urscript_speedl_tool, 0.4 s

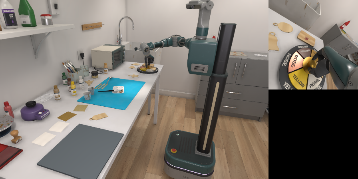R 137 504 1682, 0 100 0, 53 0 85, 14, tips 15 27 124, 15 66 125, 7 45 63, -10 43 56, -22 42 51. Base. Camera 554, 0 41 91, 100 -1 0

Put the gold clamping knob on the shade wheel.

speedl(in_tool([0.000, 0.000, -0.004, 0.00, 0.00, 0.00]), a=5)
rq_move(207)
set_thumb([-0.001, -0.024, 0.004])
set_index([-0.002, 0.022, 0.004])
set_middle([0.000, 0.000, 0.000])
set_ring([0.000, 0.000, 0.000])
set_little([0.000, 0.000, 0.000])
set_base([0.000, 0.000, 0.000])
